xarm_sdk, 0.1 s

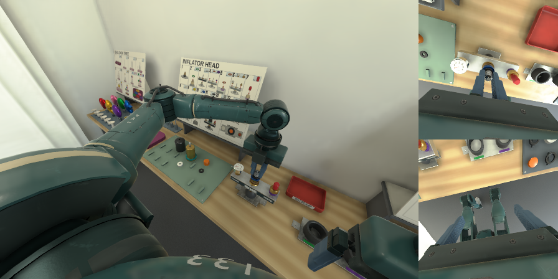R 243 -99 215, 0 0 -100, 0 -100 0, 110. L 438 114 126, 0 -1 -100, 0 -100 1, 16. Base. Camera 98 53 491, 63 49 -60, 61 -79 0
right.set_servo_cartesian([243.4, -98.7, 215.4, -180.0, 0.0, 0.0])
right.set_gripper_position(850)
left.set_servo_cartesian([438.3, 114.1, 126.4, 179.4, 0.0, 0.0])
left.set_gripper_position(124)
base.move(0.0, 0.0, 0.0)

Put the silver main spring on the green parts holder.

left.set_servo_cartesian([438.3, 114.1, 133.9, 179.4, -0.1, -0.1])
left.set_gripper_position(0)
base.move(-0.1, -0.1, 0.0)
